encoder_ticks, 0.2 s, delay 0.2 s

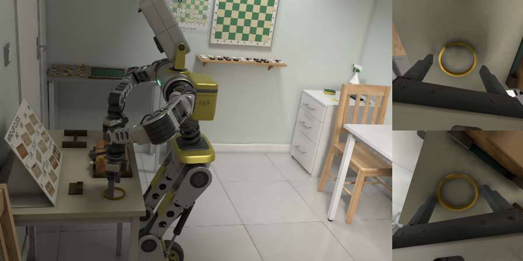R joints 47 62 -80 132 -123 83 116, 278 -212 20, 0 0 -100, 71 70 0, 98. L joints 92 68 -125 130 -112 65 -128, 295 260 35, 0 0 -100, -26 -97 0, 98. Torso joints 404. Base. Camera 379 1680 854, -24 -90 -37, -97 21 11
2588,2753,1143,3554,650,2991,3366,98,3097,2819,628,3533,773,2788,595,98,404,0,0,2048

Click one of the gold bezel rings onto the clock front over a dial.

2579,2752,1137,3545,639,2981,3358,98,3097,2819,628,3533,773,2788,595,98,404,0,0,2048
